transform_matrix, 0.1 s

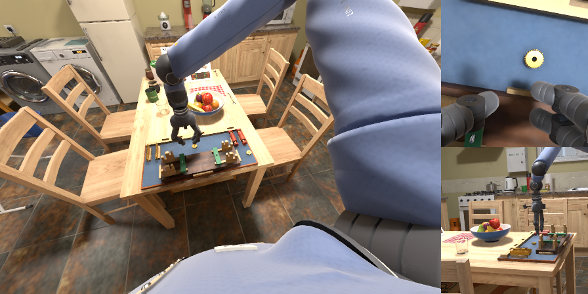R 671 8 123, 1 0 -100, 10 -99 0, 32, tips 0 -28 177, 15 26 178, -15 27 178. Base. Camera 132 -24 671, 63 -16 -76, -25 -97 0
matrix: 0.995 0.104 0.006 0.671 0.104 -0.995 -0.004 0.008 0.006 0.004 -1.000 0.123; gripper: 0.032; thumb: 0.000 -0.028 0.177; index: 0.015 0.026 0.178; middle: -0.015 0.027 0.178
base: 0.000 0.000 0.000

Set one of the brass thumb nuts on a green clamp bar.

matrix: 0.987 0.160 0.004 0.704 0.160 -0.987 -0.003 -0.010 0.004 0.004 -1.000 0.096; index: 0.015 0.027 0.178; middle: -0.015 0.027 0.177
